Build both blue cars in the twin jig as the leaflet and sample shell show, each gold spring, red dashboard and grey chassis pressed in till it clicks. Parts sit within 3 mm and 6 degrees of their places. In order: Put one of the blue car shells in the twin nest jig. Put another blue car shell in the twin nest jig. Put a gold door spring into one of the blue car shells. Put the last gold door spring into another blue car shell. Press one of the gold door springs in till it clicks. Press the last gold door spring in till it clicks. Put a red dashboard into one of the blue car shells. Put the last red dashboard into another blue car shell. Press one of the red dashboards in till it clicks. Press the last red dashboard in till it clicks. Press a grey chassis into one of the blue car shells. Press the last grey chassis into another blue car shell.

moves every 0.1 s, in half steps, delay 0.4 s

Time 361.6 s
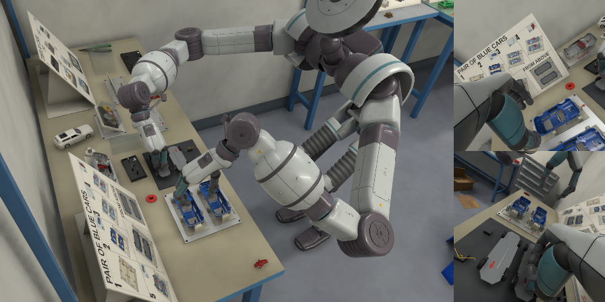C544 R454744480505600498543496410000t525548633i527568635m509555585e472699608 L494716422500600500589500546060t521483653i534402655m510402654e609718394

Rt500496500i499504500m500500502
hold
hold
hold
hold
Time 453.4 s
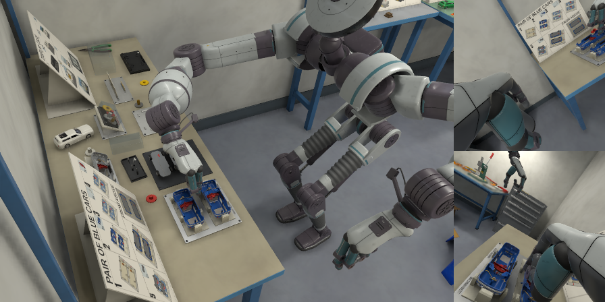C544 R487731438519595475542469415000t530554600i526560654m508555593e474704584 L593709371500600500590500544040t521484653i521401655m509446592e719636427

hold
hold
R500512500
R500522502
R500524502
R500516500
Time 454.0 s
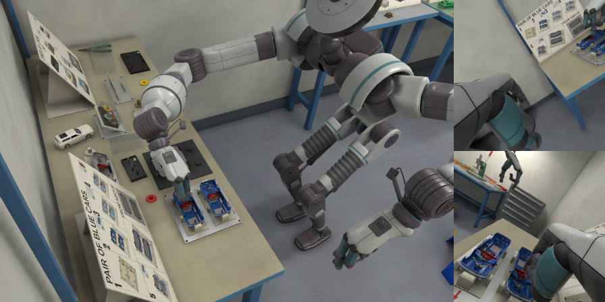C544 R481735434519595474543469415000t530554600i526560654m508555593e475706578 L593709371500600500590500544040t521484653i521401655m509446592e719636427

R500510500
R500510500
R500516500
R500520500i499502501
R500522500
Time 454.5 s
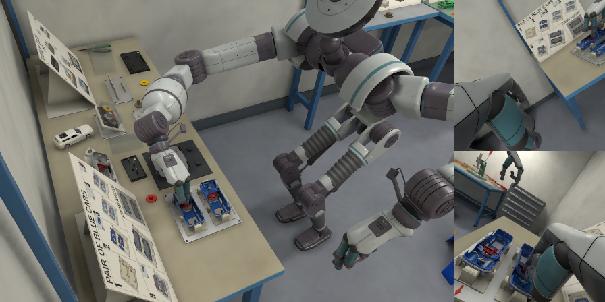C544 R481738435519595474543469415000t530554600i526559653m508555593e476709578 L593709371500600500590500544040t521484653i521401655m509446592e719636427

R500524498
R500526498i500501500
Ri499500500
Ri500501500
hold
